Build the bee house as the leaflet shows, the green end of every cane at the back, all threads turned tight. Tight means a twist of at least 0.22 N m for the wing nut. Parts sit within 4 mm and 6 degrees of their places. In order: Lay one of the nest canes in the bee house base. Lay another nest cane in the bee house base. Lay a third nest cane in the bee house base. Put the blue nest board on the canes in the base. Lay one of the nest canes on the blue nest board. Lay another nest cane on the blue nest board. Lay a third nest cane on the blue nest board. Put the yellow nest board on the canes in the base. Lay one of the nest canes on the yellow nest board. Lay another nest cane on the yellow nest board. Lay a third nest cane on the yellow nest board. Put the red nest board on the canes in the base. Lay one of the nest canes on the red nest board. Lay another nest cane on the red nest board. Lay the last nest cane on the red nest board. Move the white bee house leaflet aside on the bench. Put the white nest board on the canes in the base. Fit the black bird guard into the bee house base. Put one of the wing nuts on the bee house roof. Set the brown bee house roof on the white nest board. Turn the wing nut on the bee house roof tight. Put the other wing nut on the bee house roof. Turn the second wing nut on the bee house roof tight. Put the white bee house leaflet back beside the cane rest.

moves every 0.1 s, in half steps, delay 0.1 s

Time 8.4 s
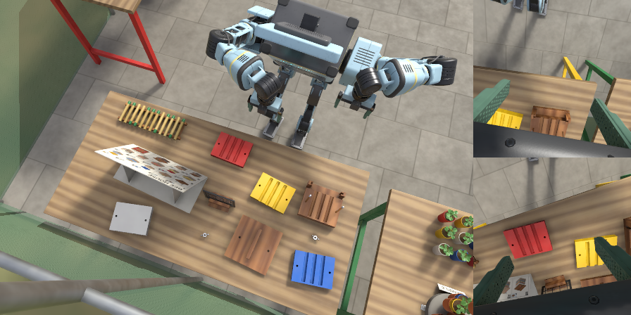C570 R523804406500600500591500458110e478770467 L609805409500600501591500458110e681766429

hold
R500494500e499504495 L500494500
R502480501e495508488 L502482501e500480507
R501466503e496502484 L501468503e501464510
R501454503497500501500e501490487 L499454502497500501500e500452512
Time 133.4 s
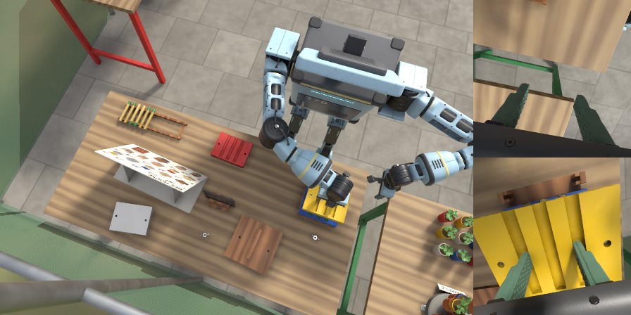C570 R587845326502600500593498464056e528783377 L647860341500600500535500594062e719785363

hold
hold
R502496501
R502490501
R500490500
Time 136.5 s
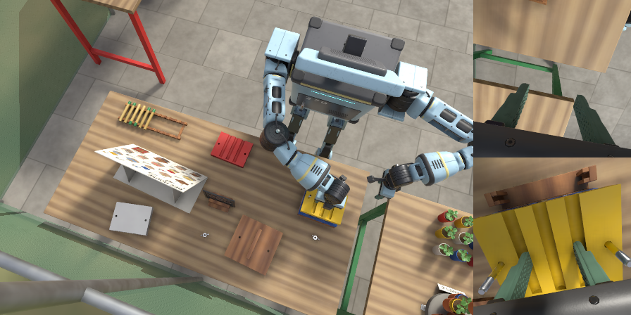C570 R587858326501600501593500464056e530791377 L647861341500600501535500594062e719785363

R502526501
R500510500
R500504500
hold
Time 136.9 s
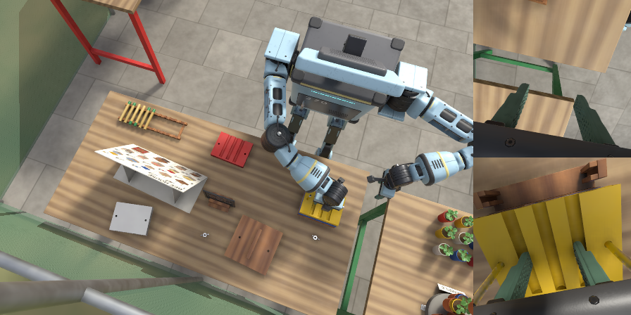C570 R587865326500600501593500464056e531794377 L647861341500600500535500594062e719785363

hold
R500502500499500497510 L500500500500500500460
R500502500499500497506 L500500500500500500460
L500500500500500500464
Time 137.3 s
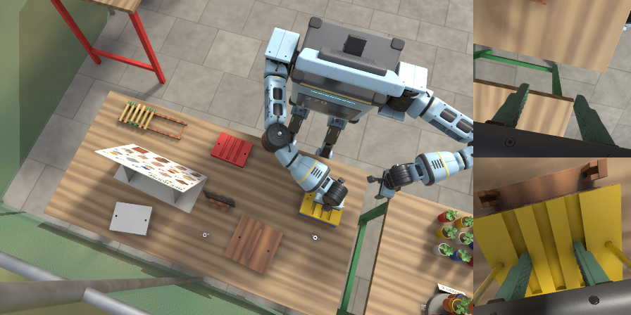C570 R587865326500600501593501464056e531794377 L647861341500600501535500594055e719785363

hold
R500500500
hold
R500498500
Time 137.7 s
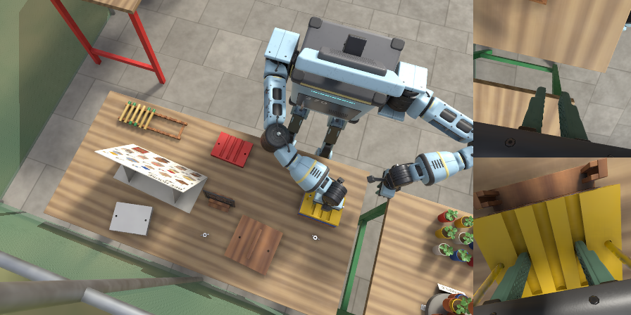C570 R587865326501600501593499464062e530795377 L647861341500600501535500594019e719785363

R500486500
R500472500
R500456500
R500444500
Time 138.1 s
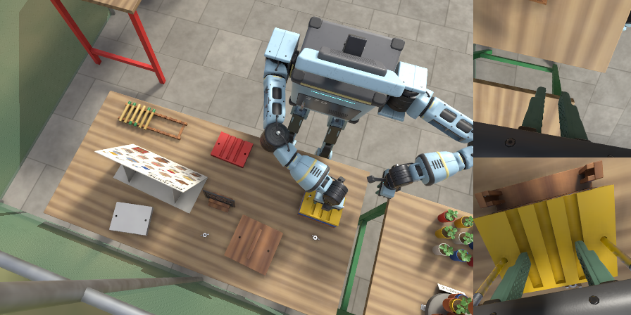C570 R587860326501600500593499464062e530791377 L647861341500600501535500594019e719785363

R500434500
R499430502 L498498499500498500500
R490428506500506500500 L492492493501484503500
R477434512500512500500 L486486485501464505500
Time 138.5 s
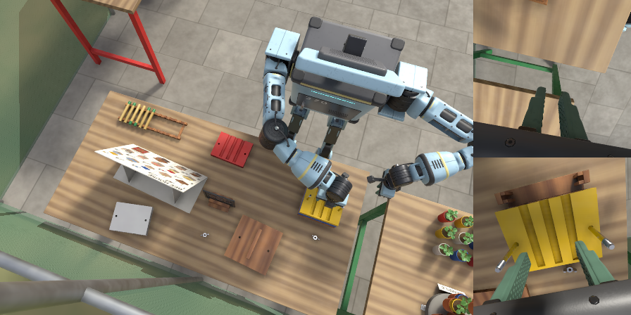C570 R587846327501600500593499463062e528785377 L647860341500600501533500594019e719785363

R461454519500520500500 L476476473501444505500
R454474524500526500500 L471470467502430508500
R450484527502528501500 L466466462498422511500e487488486
R449486528502526501500e444482517 L468466463498420511500e485484487
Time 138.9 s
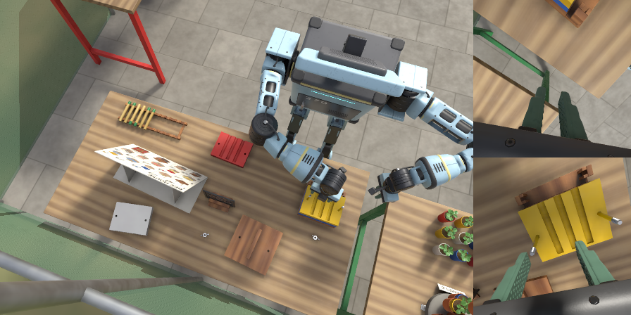C570 R578837331501600500586499449062e519778379 L642855335494600500488499599019e717784360

R449488528500526500500 L468466463497422510500e484484484
R447486527500528500500 L469466461495422509500e476484482
R446492529502530501500 L469474461496420507500e472486477
R446484529500530500500 L468472459494420506500
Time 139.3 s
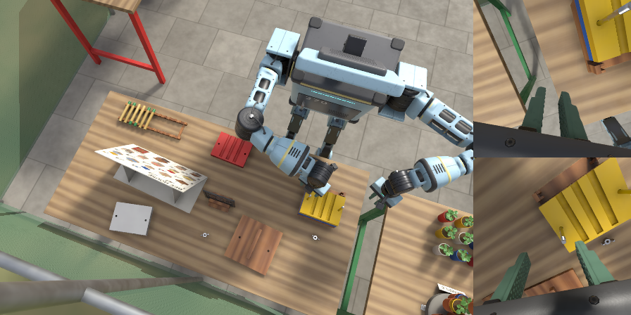C570 R566834337500600500573500432062e506775383 L635847326490599491433500575019e713780357

R443492532503530499500 L469480461498420503500
R441484531500532500500 L467478460496422502500
R441484531500532500500 L467486465497428501500
R446486529500528500500 L470492471499436502500e452482470
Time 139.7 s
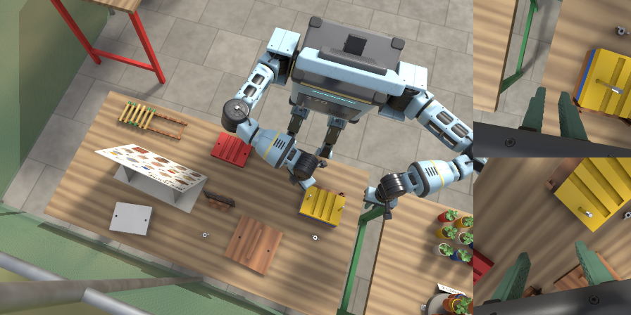C570 R554831344501600500554499416062e493772390 L627843317496599483403500524019e704777350

R459490523500522500500 L478496478500452500500
R473494515502514501500 L486498485500470500500
R487494506502506501500 L493500492500486500500
hold
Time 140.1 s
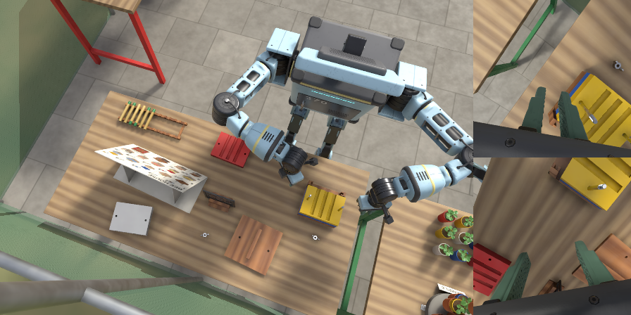C570 R545829348500600500542500409062e485771396 L623842313501598483400500493019e696774345

hold
R500500500500500500500
hold
B501498496
B503495489
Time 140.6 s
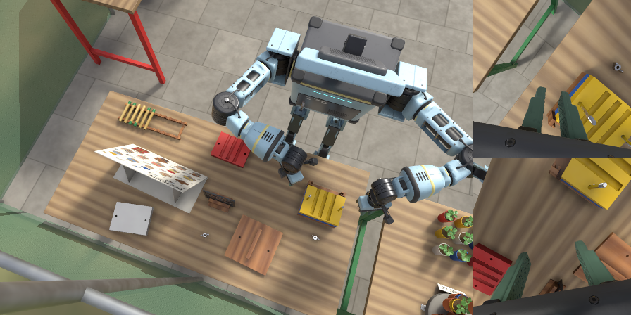C570 R545829349500600500541500409062e485771397 L623842313501598483400500492019e695774345

B506492481
B508489473
B510485465
B512482458
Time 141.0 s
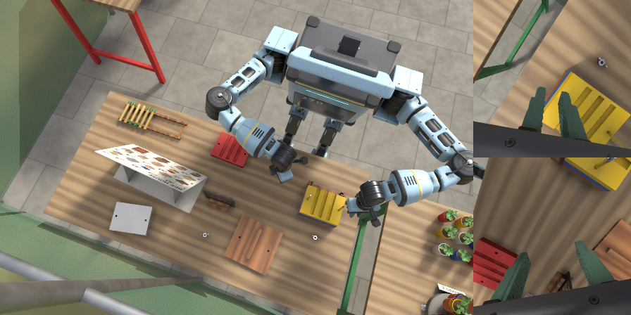C570 R532829352500600500534500406062e475771405 L606842310500598483400500501019e680774336

B513480452
B515477446
B517474440
B518472434
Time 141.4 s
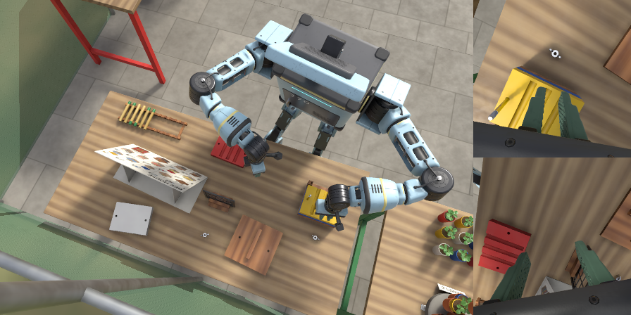C570 R505829362500600500518500402062e458771424 L572842308497598483401500517019e649774321

B518470430
B519468426
R501500503 B520467423
B521466421
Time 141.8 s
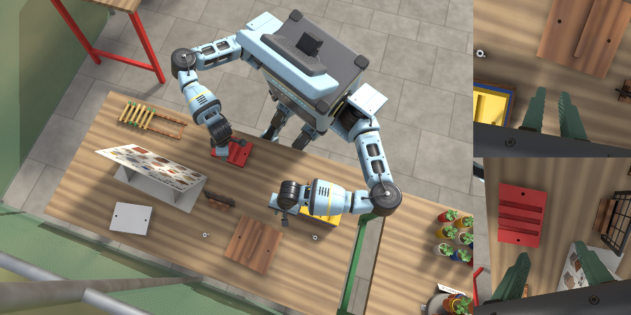C570 R476829380500600500498500400062e444771445 L531842314494598484407500536019e616774313

B522465420
B522465419
B521465418
B521465419
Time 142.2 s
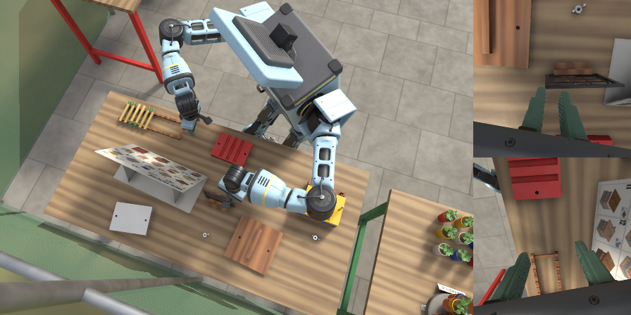C570 R445829409500600500473500404062e430771481 L481842332490599486419500558019e564774310

B521466421
B520467423
B519468426
B519470430
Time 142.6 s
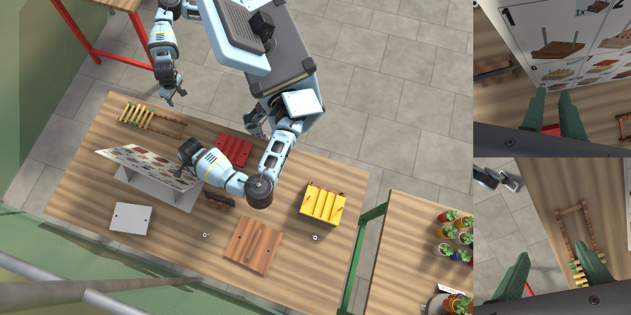C570 R423829445500600500451500413062e426771519 L440842362487599489435500576019e514774320

B518472435
B516475440
L503500499 B515477445
B513479451
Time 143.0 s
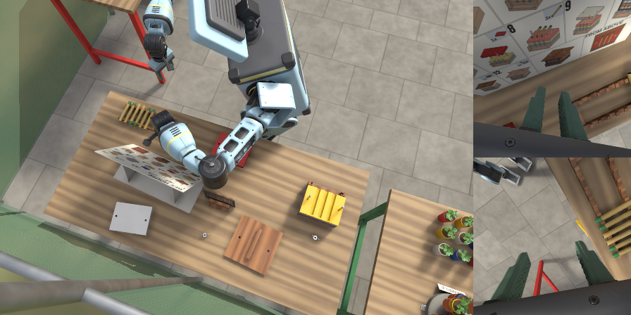C570 R411829481500600499433500426062e431771556 L410842396485598492453500588019e468774342

B511482459
B510486466
B508489473
B506492480
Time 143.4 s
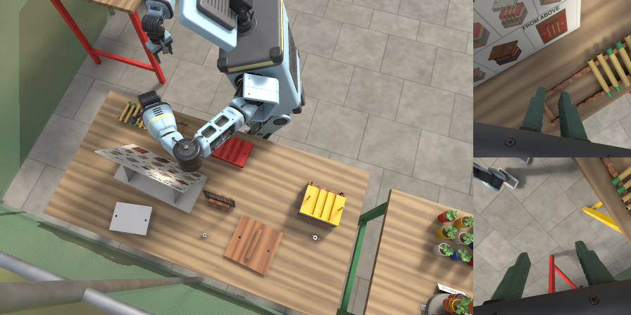C570 R408829499500600499426500433062e435771569 L399842414484598493462500593019e452774353

B503495488
hold
hold
hold
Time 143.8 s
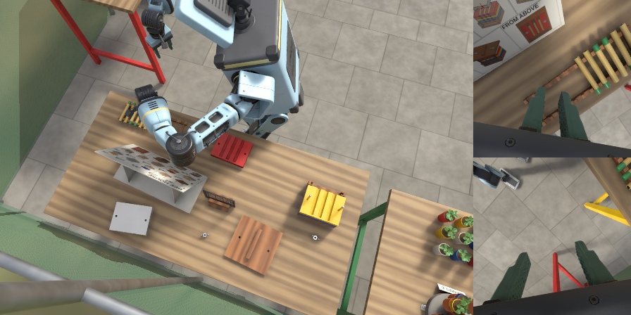C570 R408829504500600499424500435062e438771575 L396842419484598494465500594019e446774358

hold
hold
hold
hold
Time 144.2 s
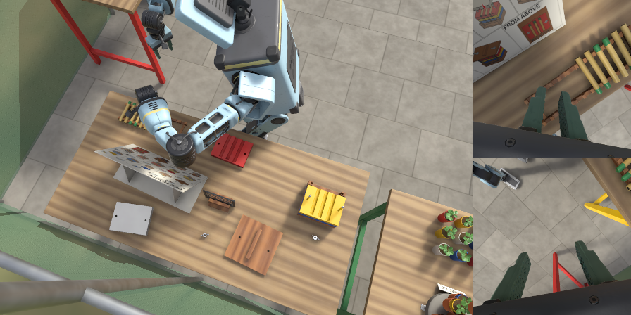C570 R408829503500600500424500435062e438771575 L396842419484598494465500594019e446774358

hold
L494510503502492497500
L487522511504480493500
L475538520508464486500
L465552528511450481500
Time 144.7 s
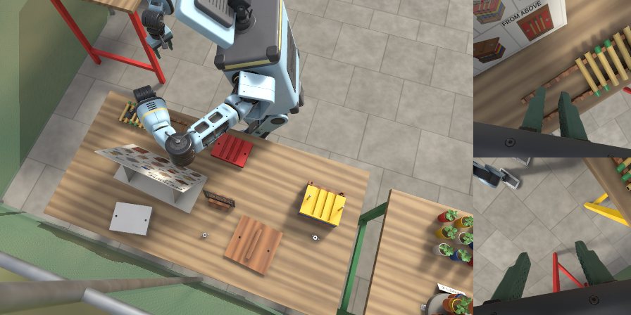C570 R408829503500600500424500435062e438771575 L394844420486599494458500591019e444775360

L457566535516440479500
L452570539521434480500
L453566538522438482500
L458556533521446487500
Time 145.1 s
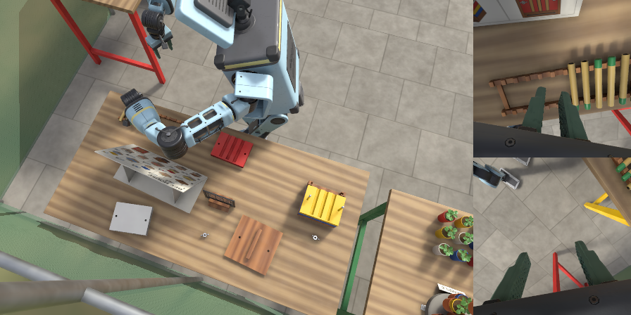C570 R408829503500600500424500435062e438771575 L385858427503600504423500564019e435783370

L470542524516460493500
L480526514509474496500
L489512507505486499500
Le499496502
